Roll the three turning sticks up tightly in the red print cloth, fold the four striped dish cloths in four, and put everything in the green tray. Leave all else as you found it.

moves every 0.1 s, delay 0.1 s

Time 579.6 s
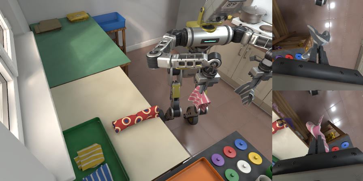C546 R590679412500600500600500509003e525640441 L666678419499600500600501506007e726642455

R499501499 B539497418
R499500500 B539497416
B540497415
L499500500 B540497414
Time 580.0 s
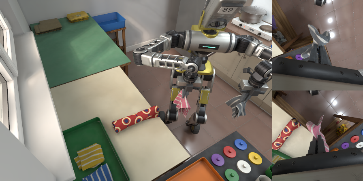C546 R563679406500600500599500484003e507640450 L639678393500600500598501481007e706642414

B541497414
B540497415
B540497416
B539497417
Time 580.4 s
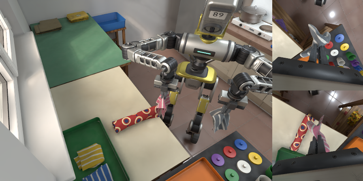C546 R535679407500600500591500460003e492640463 L605679375500600501590501457007e675642378

B538497419
B537497422
B536497425
B534498429
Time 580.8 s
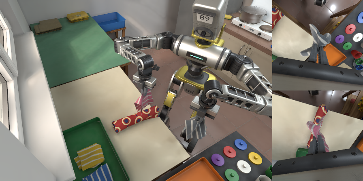C546 R509679413500600499580500439003e481640478 L570679366500600501578500437007e639642353

B531498433
B529498437
B527499442
B525499448
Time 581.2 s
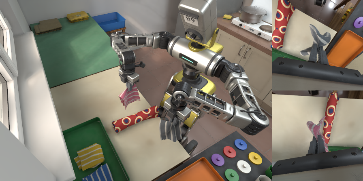C546 R491679423500600499567500425003e476640492 L542679366500600500564500423007e607642340

R501500499 B522499454
L501499500 B519499460
B516500467
B513500473
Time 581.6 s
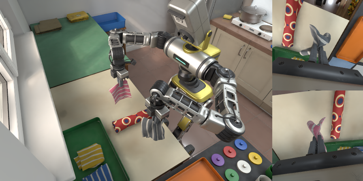C546 R480679431500600499557500418003e473640501 L523678368500600500554500416007e585642334

L501500499 B509500480
R500500500 L501500500 B506500486
L501500500500499500500
hold
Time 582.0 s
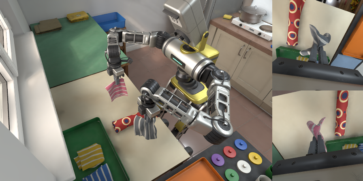C546 R476679434500600500553500415003e473640505 L517678369500600500551500414007e577642333

hold
hold
R500500499 L500500500
hold
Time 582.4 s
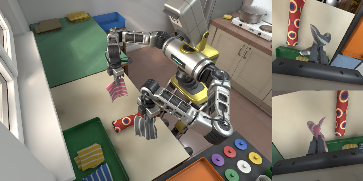C546 R477679434500600500553500415003e473640505 L517678369500600500551500414007e577642333

hold
hold
hold
hold
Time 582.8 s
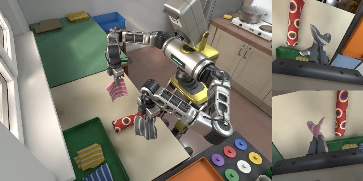C546 R477679434500600500553500415003e473640504 L517678369500600501551500414007e577642333

hold
hold
hold
hold
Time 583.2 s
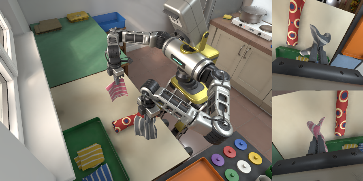C546 R477679434500600500553500415003e473640504 L517678369500600501551500414007e577642333

hold
hold
hold
hold
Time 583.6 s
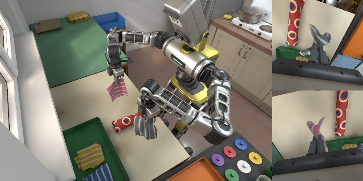C546 R477679434500600500553500415003e473640504 L517678369500600501551500414007e577642333

hold
hold
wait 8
B506500500
B517500500
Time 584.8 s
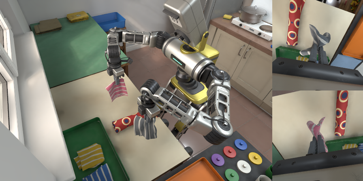C546 R476679434500600499553500415003e472640504 L517678369500600500551500414007e577642332

B526500500
B525500500
B514500500
hold
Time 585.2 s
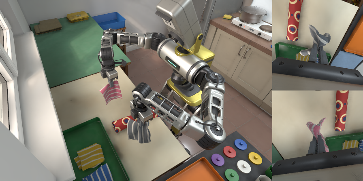C546 R468679429500600500553500415003e464640499 L508679364500600501552500414007e569642328

hold
hold
hold
hold
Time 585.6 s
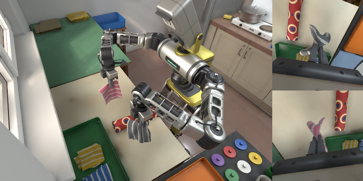C546 R468679429500600500553500415003e464640500 L509678364500600501551500414007e569642328

hold
hold
hold
hold
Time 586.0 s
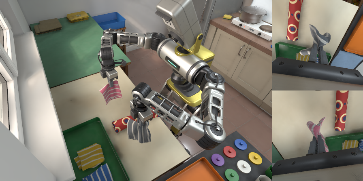C546 R468679429500600500553500415003e464640500 L509678364500600501551500414007e569642328

R498500498498507501500
R496500495496514503500
R492500491495518504500
R489501487494518504500
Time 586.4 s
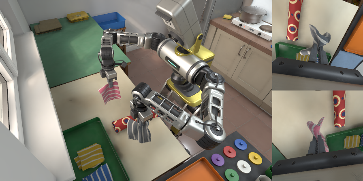C546 R467679427496600495539497408003e464640500 L509678364500600500551500414007e569642328

R485501484494518504500
R482501481495517504500
R480501478495517503500
R479502476495517503500
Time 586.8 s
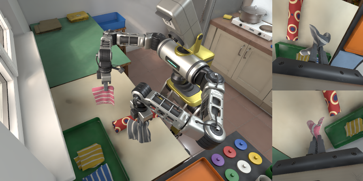C546 R459679419489599490514491401003e464641495 L509678364500600500551500414007e569642328

R477502475495518504500
R476501474494518504500
R477501474494517504500e502496481
R477502475494517504500
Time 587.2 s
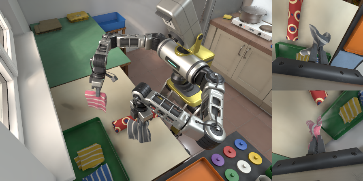C546 R449680409481597486489484402003e465640487 L509679364500600500551500414007e569642328

R478501476494517504500
R479502477494517504500
R479503476493516504500
R479504476491515503500
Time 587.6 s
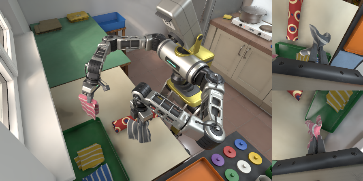C546 R440681398471594484466474409003e466641478 L509678364500600500551500414007e569642328

R478506475489515503500
R477506475489515503500
R478507474489515503500
R478508474489515503500
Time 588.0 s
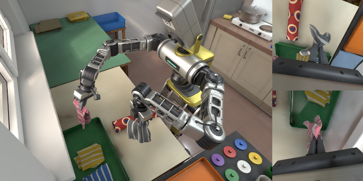C546 R430684388463590477449460424003e468644470 L509678364500600500551500414007e569642328

R478509475489515504500
R479509477490515504500e509503478
R481510480490515503500
R483510482490515503500
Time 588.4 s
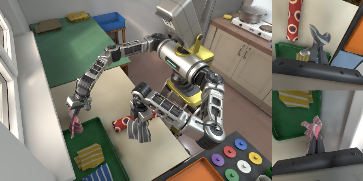C546 R421688378453584473436447444003e472646460 L509678364500600500551500414007e569642328

R485515485491511503500
R485517486493507502500
R488516490495505502500
R492513493496504502500
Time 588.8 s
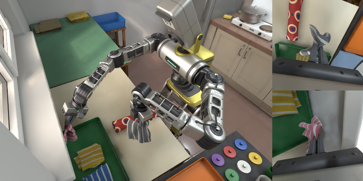C546 R415695372447580471431440459003e477650452 L509678364500600500551500414007e569642328

R495508496497502501500
hold
hold
hold
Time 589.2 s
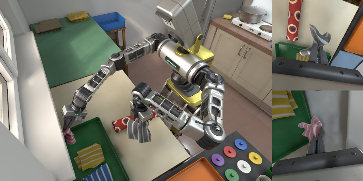C546 R414697371446579470431438461003e478652451 L509678364500600501551500414007e569642328

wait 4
R499505501
R498510502
R497516503
R497517503
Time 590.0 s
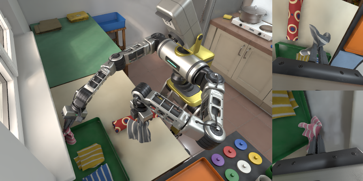C546 R413700372446579470431439461003e478654451 L509678364500600501551500414007e569642328

R500515503
R504512502500501499500
R511508502
R519507503501500499500
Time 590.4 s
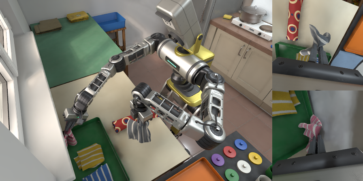C546 R414706373447579470430439462003e477656453 L509678364500600501551500414007e569642328

R523506505501500499500
R524506505501500498500e492500514
R523506504501500498500
R521507504501500498500
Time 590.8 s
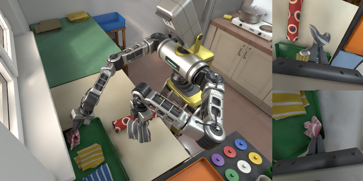C546 R424708375448580471430441461003e474657459 L509678364500600501551500414007e569641328

R520509504502500497500
R519508504502500497500
R520509503501500497500
R519510503501500497500
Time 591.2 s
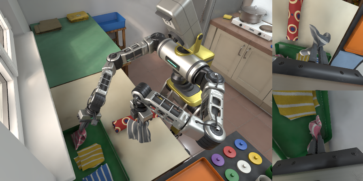C546 R432711376451583473428444460003e473659462 L509678364500600501551500414007e569642328

R517511503502500497500
R516512503502500497500
R516515502502500496500e501503500
R514516503
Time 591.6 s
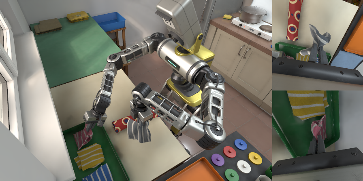C546 R440717377455586475425448458003e473662462 L509678364500600501551500414007e569642328

R512516502502500497500
R510518502502500497500
R507516501501500497500
R505514501501500497500
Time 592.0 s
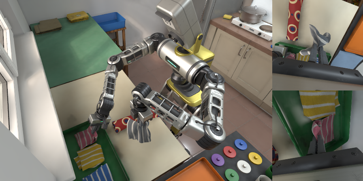C546 R445724378458588477423453457003e474665462 L509678364500600501551500414007e569642328

R503508501
hold
hold
hold
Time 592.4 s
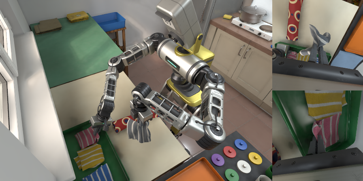C546 R446727378460589478422454457003e475666462 L509678364500600500551500414007e569642328

R498496499500500501500
R496491498499500503500
R494485497498500504500
R492482496498501503500
R491482495498501503500
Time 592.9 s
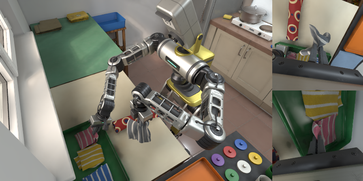C546 R444722378457587476424451457003e474664462 L509678364500600501551500414007e569642328

R490485495498500504500
R489485495497500504500
R487485495497500504500e498490499
R486486494498500504500
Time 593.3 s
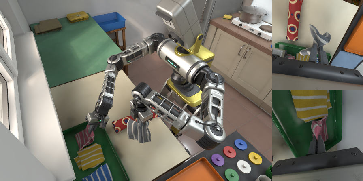C546 R439715375452584473427445460003e473661461 L509678364500600501551500414007e569642328

R487487494498500504500
R490490495497500504500
R493493497497500504500
R496497499
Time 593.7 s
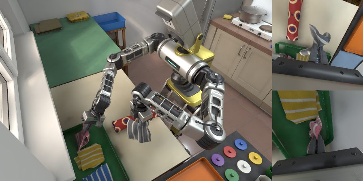C546 R434711373447580471430440461003e473659461 L509678364500600500551500414007e569642328

hold
hold
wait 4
R498495499
R495489499
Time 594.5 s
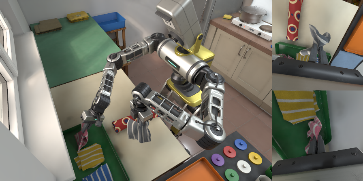C546 R434710373446579470431439462003e473658461 L509678364500600501551500414007e569642328

R491482498
R489478498
R487478498
R486480499
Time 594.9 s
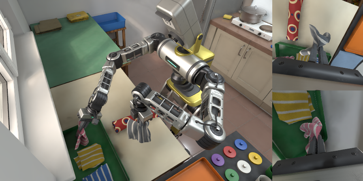C546 R430702372446579470431439462003e473655459 L509678364500600500551500414007e569642328

R483484502
R481487506
R479489510500500501500
R478491512
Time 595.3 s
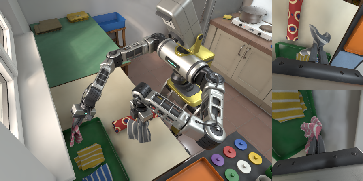C546 R422696374446579470431439462003e473652460 L509678364500600501551500414007e569642328

R480494512e496495506
R483497510e497495506
R485502510
R487507509
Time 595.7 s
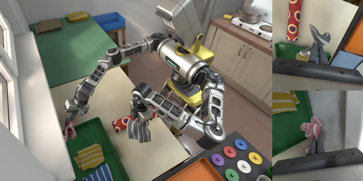C546 R414694379446579470431438462003e471651462 L509678364500600501551500414007e569642328

R491511507
R494513505
R497514502
R499514500
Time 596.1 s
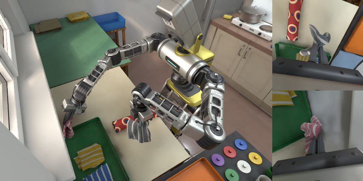C546 R411698382446579470431438462003e471653463 L509678364500600501551500414007e569642328

R501513499
R501511500
R501506500
hold
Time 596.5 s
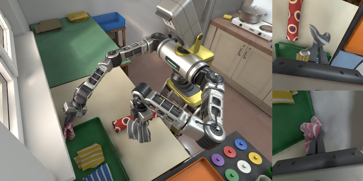C546 R411703382446579470431438462003e472656463 L509678364500600501551500414007e569642328

hold
hold
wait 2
R502501497
R505502494
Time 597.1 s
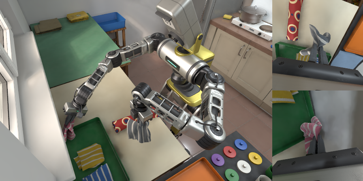C546 R411704381446579470431438462003e472656463 L509678364500600500551500414007e569642328

R508504491
R510505490
R511505489
R512505489
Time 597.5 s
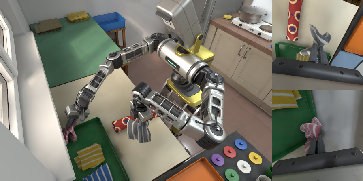C546 R415706377446579470431438462003e474657459 L509678364500600500551500414007e569642328

R513505491
R514505492500500499500
R514504493
R515504494500500499500e501499498
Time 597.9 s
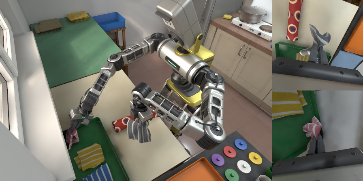C546 R421708373446579470431439462003e475658457 L509678364500600500551500414007e569642328

R512503496
R508502497501500499500
R504501498
R502500499500500500500
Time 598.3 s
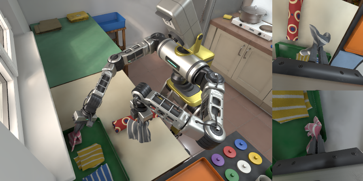C546 R425709372447580471430440461003e476658456 L509678364500600501551500414007e569642328

hold
hold
hold
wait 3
R500493501
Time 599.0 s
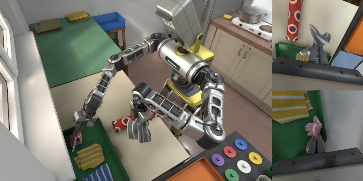C546 R425709372447580471430440461003e475658456 L509678364500600501551500414007e569642328

R501485502
R502476504
R504472506
R505473507
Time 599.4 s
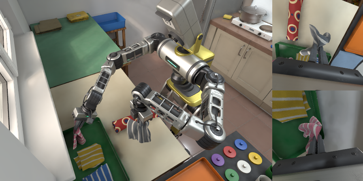C546 R426700373447580471430440461003e473654459 L509678364500600501551500414007e569642328

R506477508e493486510
R509485511
R512491516
R518494522500500499500
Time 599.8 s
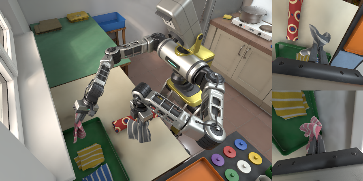C546 R430693378447580471430440461003e470650466 L509678364500600501551500414007e569642328

R522494527
R526496531
R527498532501500499500e492496529
R527499531
